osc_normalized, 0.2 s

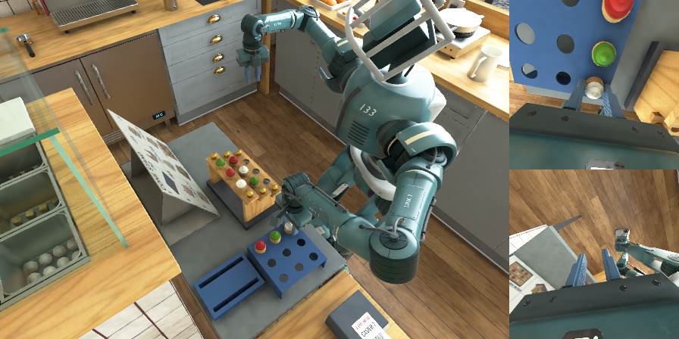R 332 -394 218, 1 0 -100, -100 -7 -1, 29. L 356 183 75, 1 0 -100, 36 -93 0, 32. Base. Camera 574 653 966, -14 -62 -77, -97 24 -1

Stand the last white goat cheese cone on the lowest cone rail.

[0.000, 0.000, 0.000, 0.000, 0.000, 0.000, 0.47, 0.000, 0.000, 0.012, 0.000, 0.000, 0.000, 0.43, 0.000, 0.000, 0.000]
